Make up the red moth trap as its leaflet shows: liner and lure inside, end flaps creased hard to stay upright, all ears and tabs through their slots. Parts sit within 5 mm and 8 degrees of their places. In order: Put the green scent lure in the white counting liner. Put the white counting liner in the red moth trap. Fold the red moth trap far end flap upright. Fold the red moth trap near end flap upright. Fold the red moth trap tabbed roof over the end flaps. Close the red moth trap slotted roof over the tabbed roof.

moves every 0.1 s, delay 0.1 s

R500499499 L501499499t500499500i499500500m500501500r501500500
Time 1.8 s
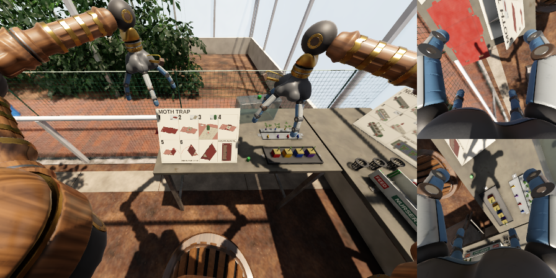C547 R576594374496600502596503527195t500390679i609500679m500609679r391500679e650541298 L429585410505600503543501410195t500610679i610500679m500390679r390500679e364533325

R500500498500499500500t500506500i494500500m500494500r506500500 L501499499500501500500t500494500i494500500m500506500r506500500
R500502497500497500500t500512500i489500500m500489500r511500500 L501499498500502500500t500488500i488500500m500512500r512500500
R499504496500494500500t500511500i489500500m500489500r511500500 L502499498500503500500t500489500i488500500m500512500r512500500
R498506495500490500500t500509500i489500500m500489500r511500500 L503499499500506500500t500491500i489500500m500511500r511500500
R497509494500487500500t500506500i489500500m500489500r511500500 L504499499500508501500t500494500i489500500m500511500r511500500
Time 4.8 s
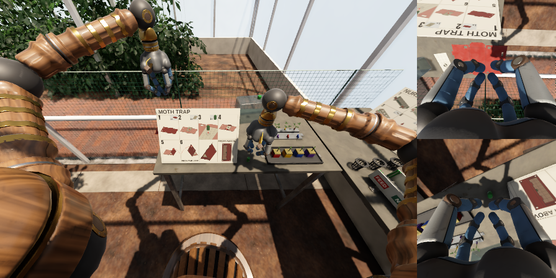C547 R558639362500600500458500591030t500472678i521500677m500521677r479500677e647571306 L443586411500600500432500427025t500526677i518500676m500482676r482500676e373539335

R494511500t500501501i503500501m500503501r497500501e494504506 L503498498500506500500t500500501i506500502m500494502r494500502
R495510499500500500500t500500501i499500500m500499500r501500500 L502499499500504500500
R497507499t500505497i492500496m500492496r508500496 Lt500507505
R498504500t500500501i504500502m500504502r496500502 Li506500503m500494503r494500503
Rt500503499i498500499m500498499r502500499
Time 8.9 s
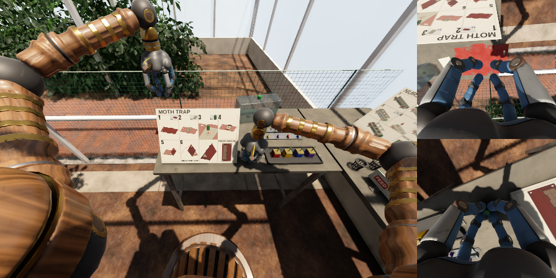C547 R556659363500600500457500590012t500485678i516500678m500517678r484500678e644582308 L444585410500600500426500432031t500526679i525500679m500475679r475500679e374538336

hold
R500498499 L501498499
R500494499e499495501 L501494499e503496503
R500489499e499489501 L500488498e503490503
R501483499e499484501 L500483498e503485502
R501479498e499482501 L501478498e504483503
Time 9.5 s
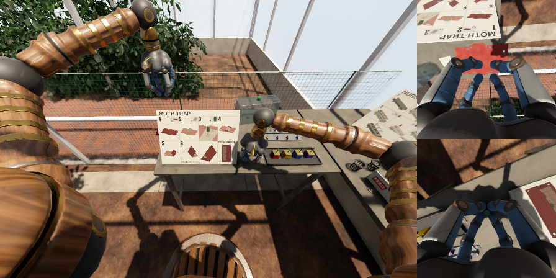C547 R556659363500600500457500590012t500485678i516500678m500517678r484500678e644582308 L444585410500600500426500432031t500526679i525500679m500475679r475500679e374539336

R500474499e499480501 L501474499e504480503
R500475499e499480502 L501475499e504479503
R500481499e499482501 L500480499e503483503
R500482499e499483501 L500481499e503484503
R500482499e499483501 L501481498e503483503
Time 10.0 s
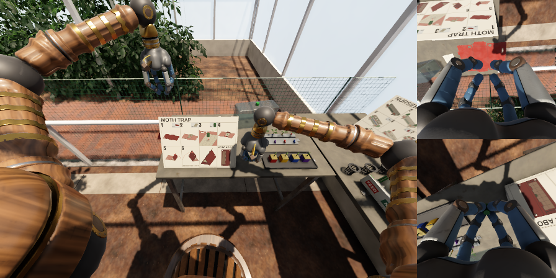C547 R556657363500600500457500590012t500485678i516500678m500517678r484500678e644582308 L444583410500600500426500432031t500526679i525500679m500475679r475500679e374539336

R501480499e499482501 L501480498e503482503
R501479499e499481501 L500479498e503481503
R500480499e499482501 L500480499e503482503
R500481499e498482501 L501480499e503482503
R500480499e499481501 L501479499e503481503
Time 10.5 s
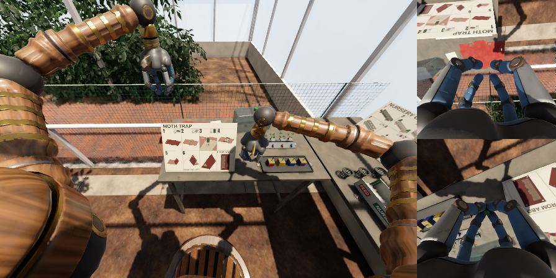C547 R556657363500600500457500590012t500485678i516500678m500517678r484500678e644582308 L444583410500600500426500432031t500526679i525500679m500475679r475500679e374539336

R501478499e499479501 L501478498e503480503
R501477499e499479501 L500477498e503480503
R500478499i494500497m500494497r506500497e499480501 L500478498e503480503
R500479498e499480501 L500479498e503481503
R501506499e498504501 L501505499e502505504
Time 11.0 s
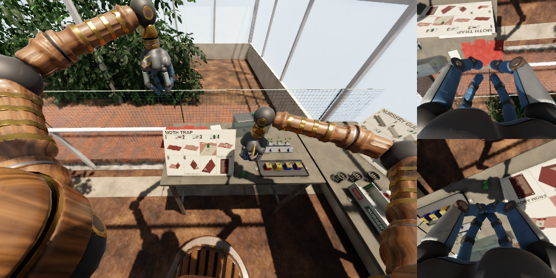C547 R556657363500600500457500590004t500489676i511500676m500512676r489500676e644582308 L444584410500600500426500432031t500526679i525500679m500475679r475500679e374539336

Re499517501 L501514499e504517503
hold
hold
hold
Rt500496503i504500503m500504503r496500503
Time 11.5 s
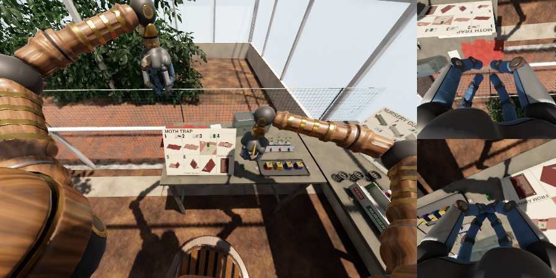C547 R556657363500600500457500590003t500488676i511500676m500512676r489500676e644580307 L444583410500600500426500432031t500525679i525500679m500475679r475500679e374537335

Rt500497502i503500502m500503502r497500502
Rt500499501i500500501m500500501r500500501
R500500500500498500500t500499499i501500499m500500499r499500499
R501502500500494500500t500492501i508500501m500508501r492500501
R503505502501487501500t500483501i517500501m500517501r483500501
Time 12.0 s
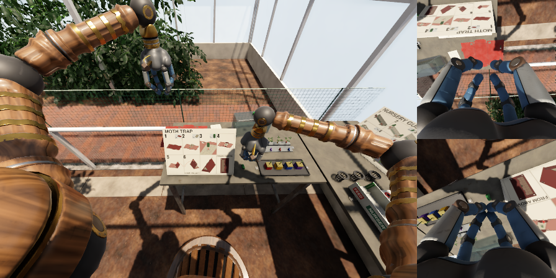C547 R556657363500600500454500589008t500486677i513500677m500514677r487500677e644581308 L444583410500600500426500432031t500525679i525500679m500475679r475500679e374537336

R504508504501480502500t500482502i519500502m500519502r481500502
R505510505501474502500t500488500m500514501
R505513507501469502500e499502500
R505514508501466502500e499500501
R505514508501465502500e499501501
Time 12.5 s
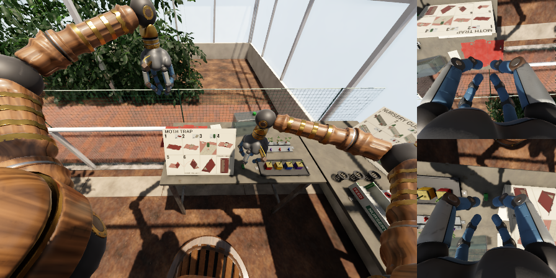C547 R558664367497600500419497558047t500467679i533500679m500533679r467500679e645583306 L444583410500600500426500432031t500525679i525500679m500475679r475500679e374538336

R506514508501465502500e499502501
R506514508502465502500e498504501
R505515508502465502500e497505502
R505515508501466502500e495506504
R502515508501466502500e494507505
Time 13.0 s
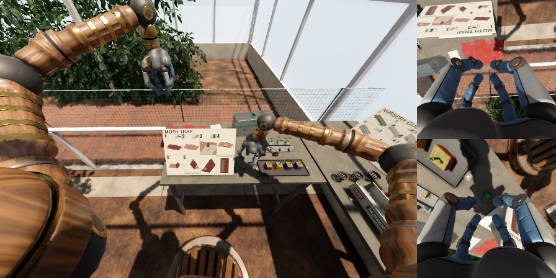C547 R560673372493600498400493494047t500467678i534500679m500534679r467500679e644583307 L444583410500600500426500432031t500525679i525500679m500475679r475500679e374538336

R499515508501467503500e492506507
R496515508501468502500e490506509
R494515507502469502500e488506511
R492515506502471502500
R493512506501475501500
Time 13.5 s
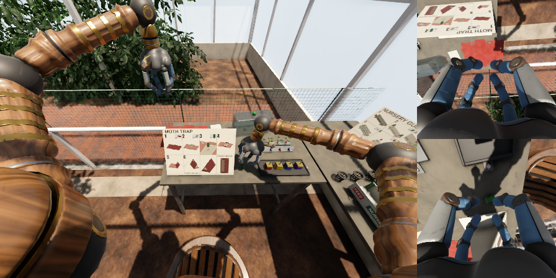C547 R558681376491599494424489436047t500467678i534500679m500534679r467500679e640586310 L444583410500600500426500432031t500525679i525500679m500475679r475500679e374537336

R495509504501481501500
R497506502501487501500
R498504500501493501500
hold
hold
